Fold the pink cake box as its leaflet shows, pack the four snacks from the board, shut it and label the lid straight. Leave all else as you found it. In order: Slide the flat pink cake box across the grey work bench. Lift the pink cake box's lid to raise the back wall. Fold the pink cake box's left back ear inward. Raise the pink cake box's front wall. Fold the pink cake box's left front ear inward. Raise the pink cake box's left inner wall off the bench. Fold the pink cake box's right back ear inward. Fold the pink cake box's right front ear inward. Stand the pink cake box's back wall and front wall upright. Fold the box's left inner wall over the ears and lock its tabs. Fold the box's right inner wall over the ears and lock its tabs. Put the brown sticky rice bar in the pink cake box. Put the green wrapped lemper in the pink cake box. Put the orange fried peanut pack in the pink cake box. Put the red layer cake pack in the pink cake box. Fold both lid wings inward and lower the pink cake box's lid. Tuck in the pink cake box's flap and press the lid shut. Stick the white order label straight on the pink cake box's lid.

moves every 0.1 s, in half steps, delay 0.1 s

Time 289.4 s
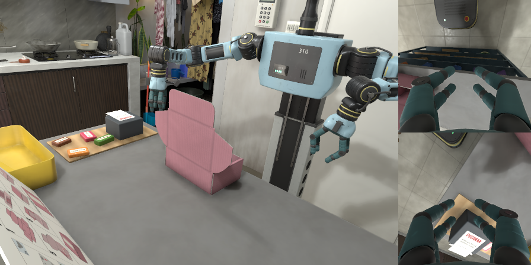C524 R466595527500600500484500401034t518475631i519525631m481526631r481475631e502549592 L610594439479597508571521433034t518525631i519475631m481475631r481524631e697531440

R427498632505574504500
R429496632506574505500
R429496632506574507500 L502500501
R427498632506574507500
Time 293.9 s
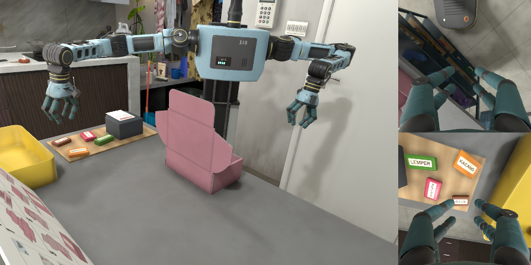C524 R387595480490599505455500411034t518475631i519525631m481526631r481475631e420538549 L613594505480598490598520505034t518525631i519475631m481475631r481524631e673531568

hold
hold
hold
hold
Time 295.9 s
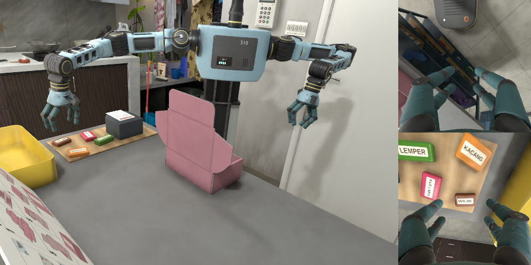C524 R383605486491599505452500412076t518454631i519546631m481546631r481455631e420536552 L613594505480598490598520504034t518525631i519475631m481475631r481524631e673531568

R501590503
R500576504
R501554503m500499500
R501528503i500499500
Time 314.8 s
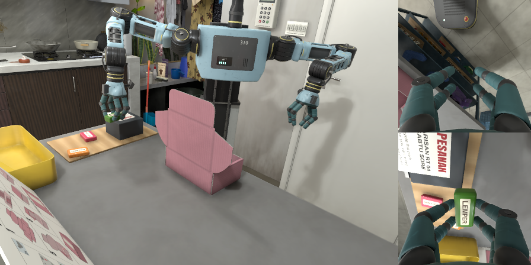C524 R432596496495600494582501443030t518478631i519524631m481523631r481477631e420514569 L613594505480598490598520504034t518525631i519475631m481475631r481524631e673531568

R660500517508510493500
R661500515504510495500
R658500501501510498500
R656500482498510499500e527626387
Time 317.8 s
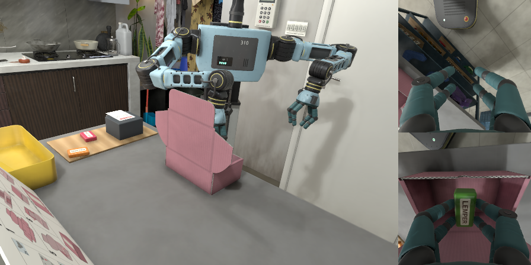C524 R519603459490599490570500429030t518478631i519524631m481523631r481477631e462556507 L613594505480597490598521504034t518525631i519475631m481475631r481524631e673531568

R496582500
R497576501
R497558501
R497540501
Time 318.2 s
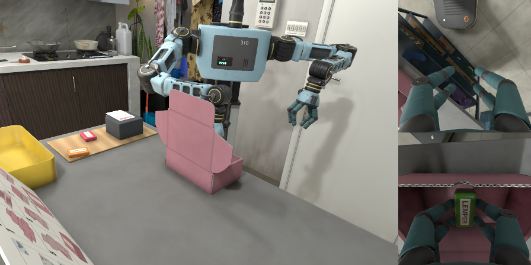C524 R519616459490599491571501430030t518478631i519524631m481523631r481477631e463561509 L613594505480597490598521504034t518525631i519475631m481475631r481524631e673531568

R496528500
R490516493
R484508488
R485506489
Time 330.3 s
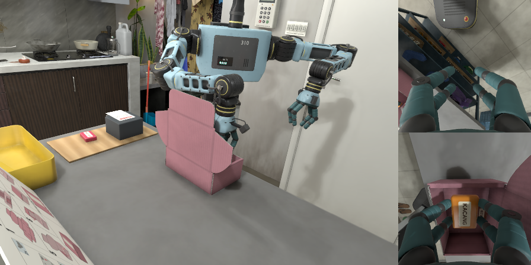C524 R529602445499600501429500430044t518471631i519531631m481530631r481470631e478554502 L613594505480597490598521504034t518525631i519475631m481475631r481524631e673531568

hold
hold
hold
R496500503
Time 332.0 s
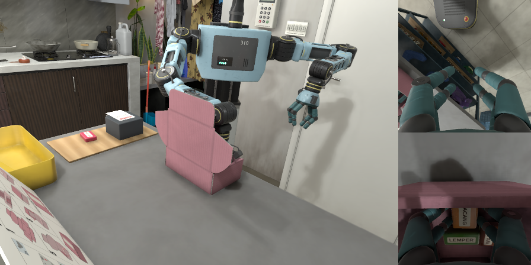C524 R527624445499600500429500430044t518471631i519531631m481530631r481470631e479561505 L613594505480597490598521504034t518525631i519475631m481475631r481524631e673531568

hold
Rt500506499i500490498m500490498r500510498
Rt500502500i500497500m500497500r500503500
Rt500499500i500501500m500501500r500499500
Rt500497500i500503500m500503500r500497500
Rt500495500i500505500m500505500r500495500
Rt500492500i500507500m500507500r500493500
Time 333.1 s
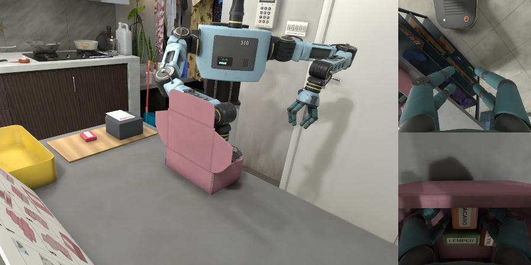C524 R527624445499600500429500430060t518462631i519538631m481538631r481462631e479561505 L613594505480597490598521504034t518525631i519475631m481475631r481524631e673531568

R497444501
R498410499
R499386502
R492378512e478458485
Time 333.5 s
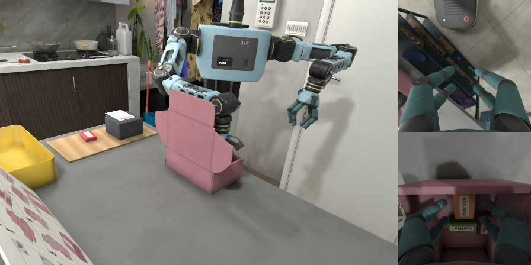C524 R527614445500600500429499430060t518462631i519538631m481538631r481462631e478559504 L613594505480597490598521504034t518525631i519475631m481475631r481524631e673531568

R477386527e460464492
R446424559e423488515
R418464590502502501500e390510541
R399492612
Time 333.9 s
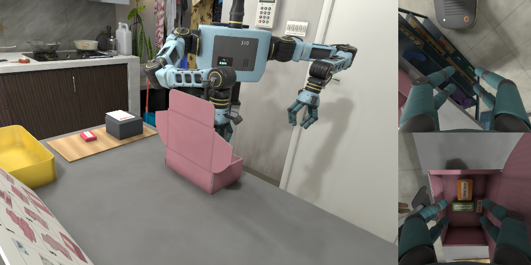C524 R522597451500600499429499430060t518462631i519538631m481538631r481462631e470554504 L614594505480597490598521504034t518525631i519475631m481475631r481524631e673531568

R392502617503504499500
R394502618
R397502617
R397500617504502502500
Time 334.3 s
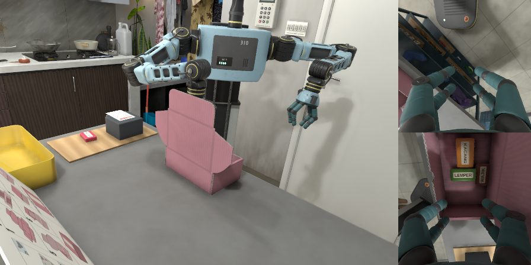C524 R504597470500600498428499431060t518462631i519538631m481538631r481462631e448557516 L613594505480597490598521504034t518525631i519475631m481475631r481524631e673531568

R397500617504502502500
R393500616504504502500
R387500609
R376500590
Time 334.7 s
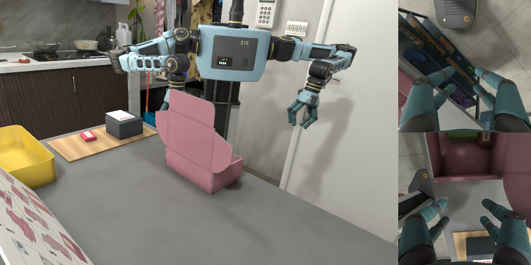C524 R486597490500600499427499432060t518462631i519538631m481538631r481462631e429550535 L613594505480597490598521504034t518525631i519475631m481475631r481524631e673531568

R364500569504502502500
R354500542502504501500
R350498523e497384596
R346498512
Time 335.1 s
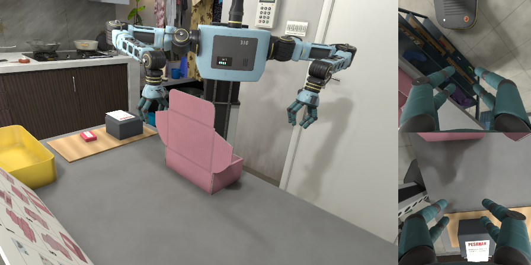C524 R463597500500600500426500433060t518462631i519538631m481538631r481462631e419526558 L613594505480597490598521504034t518525631i519475631m481475631r481524631e673531568

R345496509502504501500
R345498511
R346498512
R347498510499502502500
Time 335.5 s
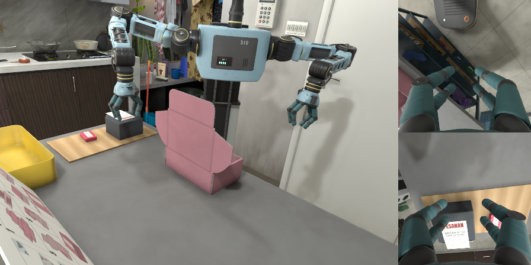C524 R436597502500600500425501434060t518462631i519538631m481538631r481462631e420513570 L613594505480597490598521504034t518525631i519475631m481475631r481524631e673531568

R349498511499502502500
R354498511
R365502510499502502500
R404516508
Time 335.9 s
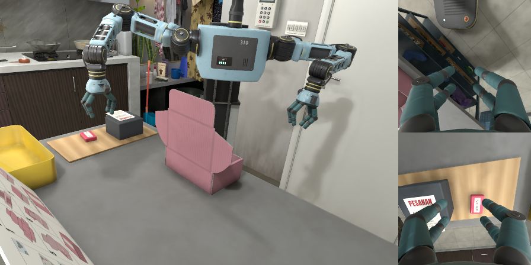C524 R410596503501600500424501435060t518462631i519538631m481538631r481462631e421511573 L613594505480597490598521504034t518525631i519475631m481475631r481524631e673531568

R446532506
R481530502
hold
hold
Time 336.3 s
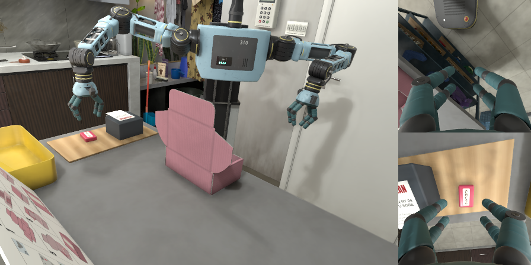C524 R400601504500600500423500436060t518462631i519538631m481538631r481462631e420513571 L613594505480598490598520504034t518525631i519475631m481475631r481524631e673531568

hold
hold
R496512500t500499500i500501500m500501500r500499500
R492530498
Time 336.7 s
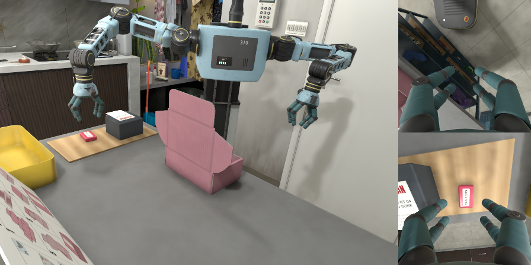C524 R400601504500600500423500436060t518462631i519538631m481538631r481462631e420514571 L613594505480597490598520504034t518525631i519475631m481475631r481524631e673531568

R492558498
R497580501m500501500r500499500
R499586502
R501578503
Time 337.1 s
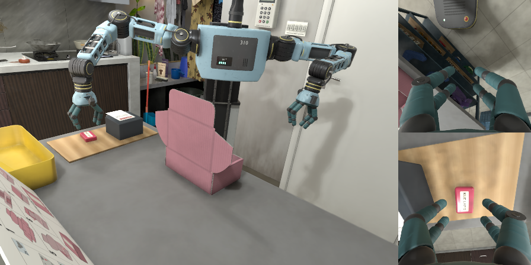C524 R399612503500600500423500436062t518461631i519539631m481538631r481462631e419518567 L613594505480597490598521504034t518525631i519475631m481475631r481524631e673531568

R501558503
R503540504
R501522503
hold
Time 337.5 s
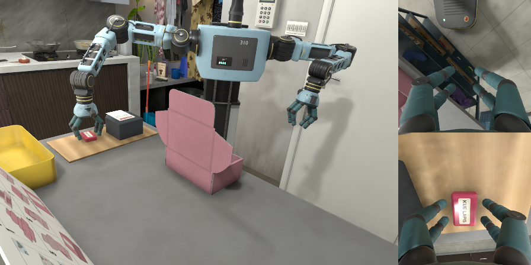C524 R399622503500600500423500436062t518461631i519539631m481539631r481461631e418523564 L613594505480598490598520504034t518525631i519475631m481475631r481524631e673531568

hold
hold
Rt500505500i500495500m500495500r500505500
hold
Rt500505500i500495500m500495500r500505500
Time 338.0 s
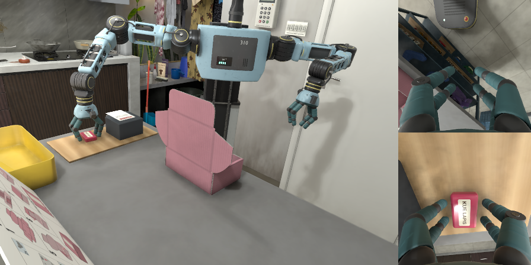C524 R399623503500600500423500436058t518463631i519537631m481537631r481463631e418523563 L613594505480598490598520504034t518525631i519475631m481475631r481524631e673531568

Rt500505500i500495500m500495500r500505500
Rt500505500i500495500m500495500r500505500
Rt500505500i500495500m500495500r500505500
Rt500505500i500495500m500495500r500505500
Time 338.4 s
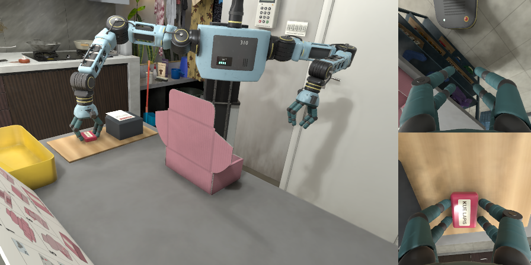C524 R399623503500600500423500436046t518469631i519532631m481531631r481469631e418523563 L613594505480598490598520504034t518525631i519475631m481475631r481524631e673531568

Rt500500501i500499500m500495500r500505500
Rt500502500i500495499m500496499r500504499
Rt500505499i500490498m500491498r500509498
Rt500509498i500485497m500486497r500514497
Rt500509498i500487497
hold
Rm500488497
hold
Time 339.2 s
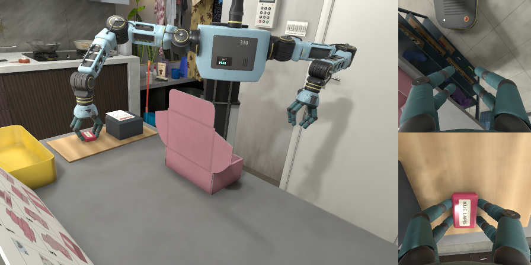C524 R399623503500600500423500436040t518472631i519528631m481528631r481472631e418523563 L613594505480598490598520504034t518525631i519475631m481475631r481524631e673531568

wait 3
R502494501
R502470501
R502438501
R499400502
R501378503
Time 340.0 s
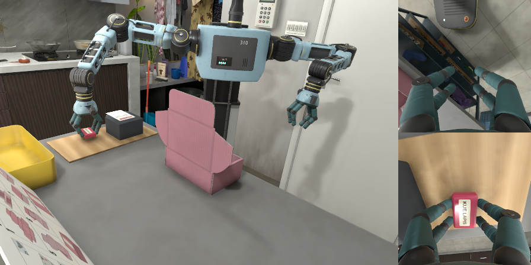C524 R399617503500600500423500436040t518472631i519528631m481528631r481472631e419521565 L613594505480598490598520504034t518525631i519475631m481475631r481524631e673531568

R526380501e510458540
R562400500
R607440497
R641474495501498498500
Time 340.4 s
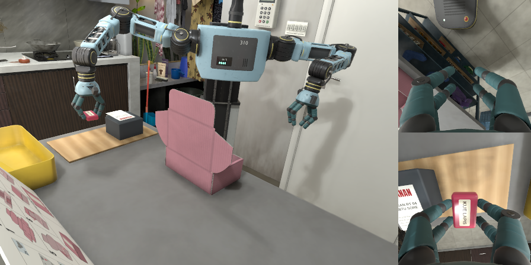C524 R405598503499600499423499436040t518472631i519528631m481528631r481472631e420513571 L613594505480598490598520504034t518525631i519475631m481475631r481524631e673531568

R660496493501496498500
R664502493
R664502495501496498500
R664500495
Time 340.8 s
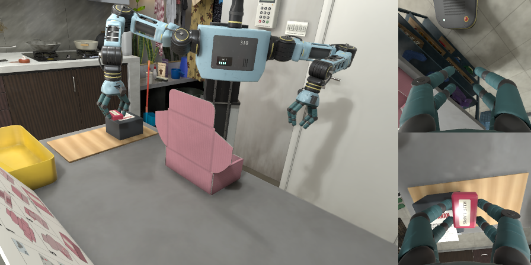C524 R431596502499600500425499434040t518472631i519528631m481528631r481472631e421511572 L613594505480598490598520504034t518525631i519475631m481475631r481524631e673531568

R665500497
R665500496501498498500
R663500488499496497500
R658500474
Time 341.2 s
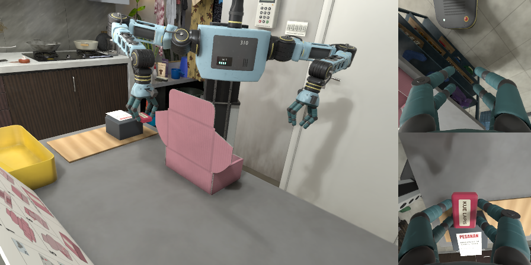C524 R459597501499600501426500433040t518472631i519528631m481528631r481472631e419519564 L613594505480598490598520504034t518525631i519475631m481475631r481524631e673531568

R650500449499496497500e540654367
R638500423
R626498400
R617498387498496499500
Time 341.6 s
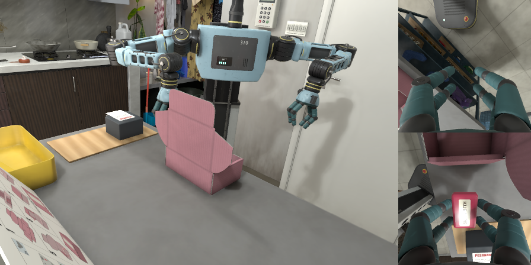C524 R484597491500600501427500432040t518472631i519528631m481528631r481472631e424544543 L613594505480598490598520504034t518525631i519475631m481475631r481524631e673531568

R610500383
R599504392
R570522425497498501500
R538538461
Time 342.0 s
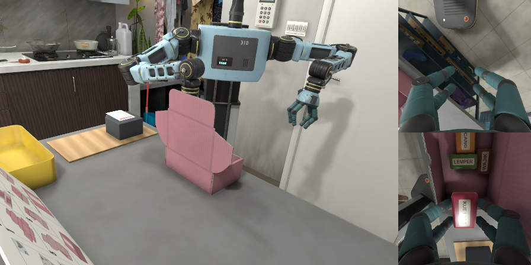C524 R503597471500600501428500431040t518472631i519528631m481528631r481472631e443557521 L613594505480598490598520504034t518525631i519475631m481475631r481524631e673531568

R511536485
R499522497
hold
hold
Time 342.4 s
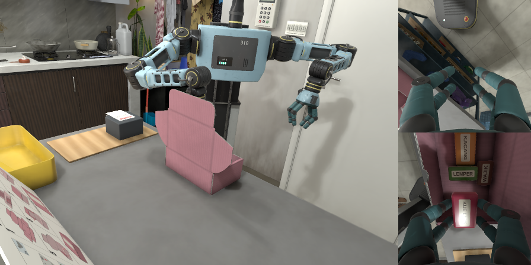C524 R506602468499600500428499431040t518472631i519528631m481528631r481472631e449560517 L613594505480597490598521504034t518525631i519475631m481475631r481524631e673531568

hold
hold
hold
R496498503
hold
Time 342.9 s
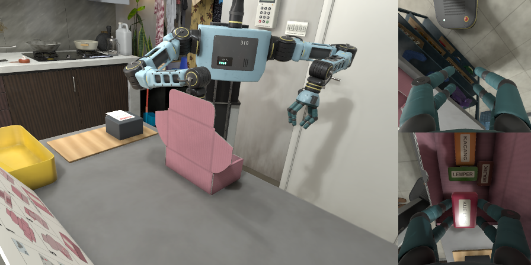C524 R506603468499600500428499430040t518472631i519528631m481528631r481472631e449560517 L613594505480597490598521504034t518525631i519475631m481475631r481524631e673531568

R496498503
hold
hold
R497524501500498500500
R496552498
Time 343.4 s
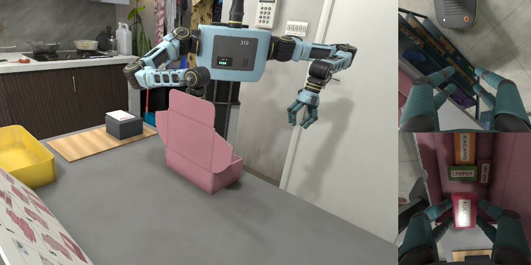C524 R506603468499600500428499430040t518472631i519528631m481528631r481472631e448560517 L613594505480597490598521504034t518525631i519475631m481475631r481524631e673531568

R496578498
R498586499e504520511
R498576504498498499500
R498558504
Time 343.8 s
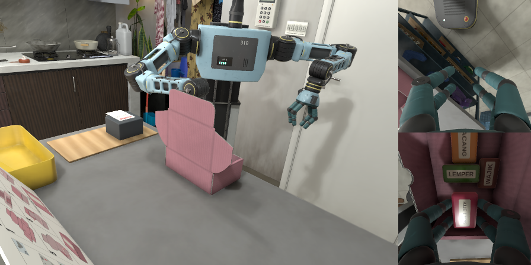C524 R505614467499600500429500430040t518472631i519528631m481528631r481472631e449563519 L613594505480597490598521504034t518525631i519475631m481475631r481524631e673531568

R502538501
R506526496
R507516494
R504512495
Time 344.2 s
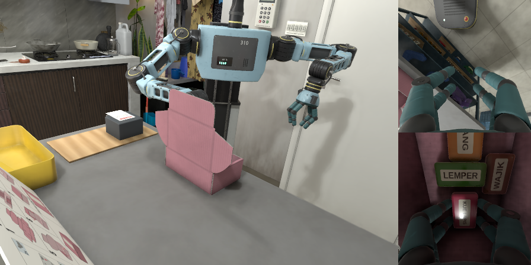C524 R506622467499600500429500429040t518472631i519528631m481528631r481472631e450565520 L613594505480597490598521504034t518525631i519475631m481475631r481524631e673531568

R502506496
hold
hold
R499500502
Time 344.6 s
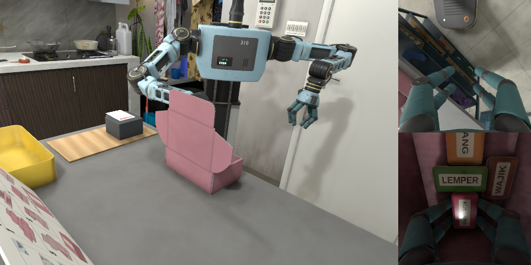C524 R506624466499600500429499429040t518472631i519528631m481528631r481472631e451566519 L613594505480597490598521504034t518525631i519475631m481475631r481524631e673531568

hold
Rt500506499i500491498m500491498r500509498
Rt500502500i500497500m500497500r500503500
Rt500499500i500501500m500501500r500499500
Rt500497500i500503500m500503500r500497500
Rt500495500i500505500m500505500r500495500
Rt500491500i500508500m500508500r500491500
R499500502t500493500i500506500r500493500
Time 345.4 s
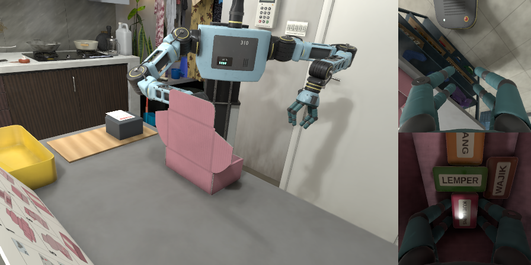C524 R506624466499600500429499429046t518469631i519531631m481531631r481469631e451566519 L613594505480597490598521504034t518525631i519475631m481475631r481524631e673531568

Rt500496500m500504500r500496500
R499496502i500501500
R499474502
R499446502
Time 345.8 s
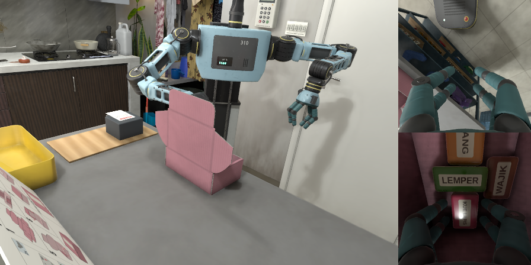C524 R506624466499600500429499429058t518463631i519537631m481537631r481463631e451566519 L613594505480597490598521504034t518525631i519475631m481475631r481524631e673531568

R500412500
R499390502500498500500
R501384507500486500500
R502394514499470502500
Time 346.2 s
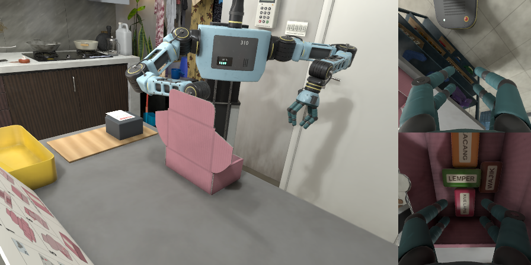C524 R507612466500600499429499429058t518463631i519537631m481537631r481463631e450562518 L613594505480597490598521504034t518525631i519475631m481475631r481524631e673531568

R507426523496448505500
R510458531493430506500
R512478536491420505500e483482503
R511484538491416505500e480482506
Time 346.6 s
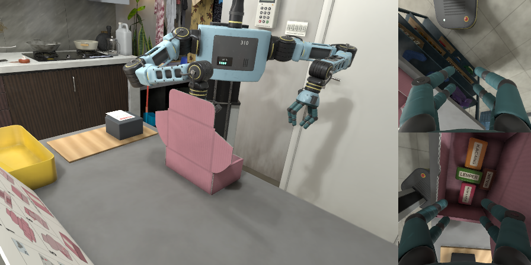C524 R508597469498600496450496413058t518463631i519537631m481537631r481463631e448558516 L613594505480597490598521504034t518525631i519475631m481475631r481524631e673531568

R511484538491416505500e481482507
R511484538490416507500
R512484536490416507500
R512484536491416505500
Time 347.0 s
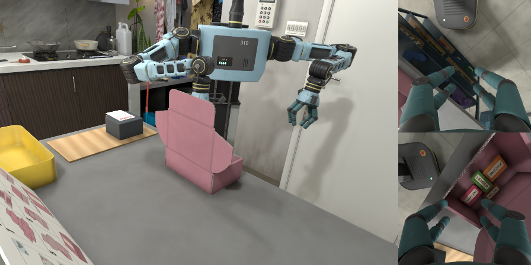C524 R510594475499599489498489401058t518463631i519537631m481537631r481463631e445555518 L613594505480597490598521504034t518525631i519475631m481475631r481524631e673531568

R512484536491416505500
R509482537491418505500
R509484533491426505500
R507488528494438504500
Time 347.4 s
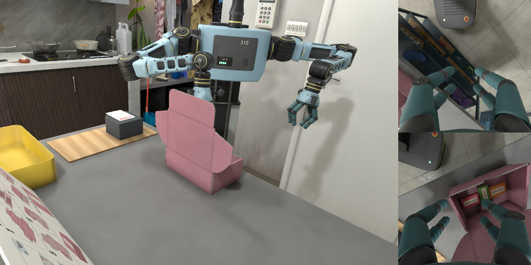C524 R512592481502599483547484413058t518463631i519537631m481537631r481463631e441553520 L613594505480597490598521504034t518525631i519475631m481475631r481524631e673531568

R503494517496460503500
hold
hold
R499498502
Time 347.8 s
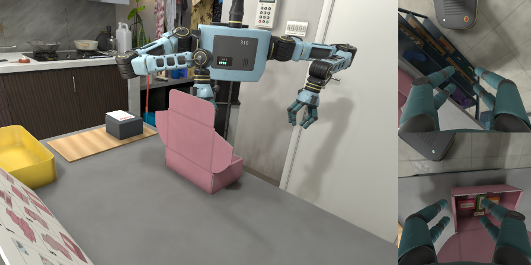C524 R513590485505598481570483430058t518463631i519537631m481537631r481463631e440551521 L613594505480597490598521504034t518525631i519475631m481475631r481524631e673531568

hold
hold
B501503494
B502509485
B503516474
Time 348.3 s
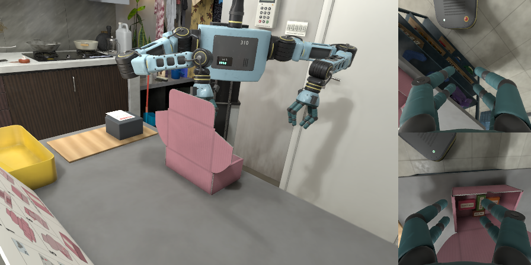C524 R513590485505598482570483430058t518463631i519537631m481537631r481463631e440551521 L613594504480597490598521504034t518525631i519475631m481475631r481524631e674531568

B505523463
B507529453
B508534444
B509538437
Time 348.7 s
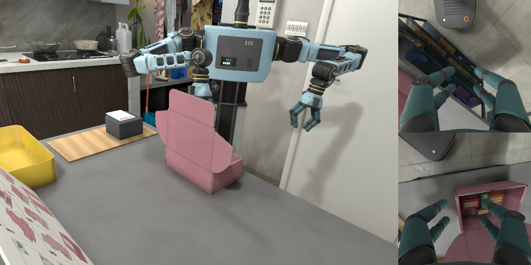C524 R511590487504598481562483423058t518463631i519537631m481537631r481463631e443551531 L613594496479598492598520494034t518525631i519475631m481475631r481524631e680531553

B511541430
B512544425
B513547421
B513548419
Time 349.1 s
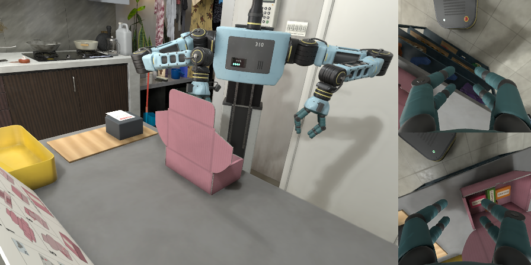C524 R509590492500598481546483413058t518463631i519537631m481537631r481463631e451551548 L611594480478597497595521475034t518525631i519475631m481475631r481524631e687531522

B513548418
B513548419
B512547421
B512544426
